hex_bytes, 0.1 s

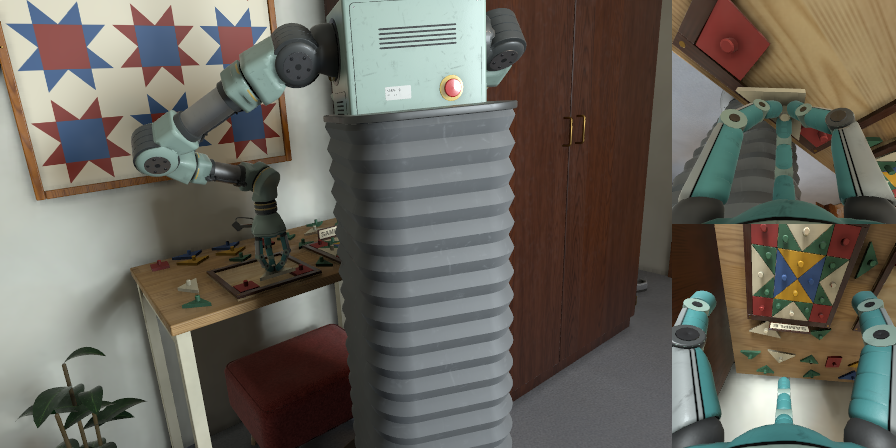R 30 228 1456, 0 100 0, -98 0 -18, 142, tips 0 -82 147, 71 41 147, -71 41 147. L -207 409 1162, 0 100 0, -34 0 94, 7, tips 0 12 146, 10 -5 146, -10 -6 147. Base. Camera 462, -2 26 97, 100 9 0

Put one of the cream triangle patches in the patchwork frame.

80080080080080080000080080080080080080080080080080480582A800800800FFF800800800800800800800800800800800800
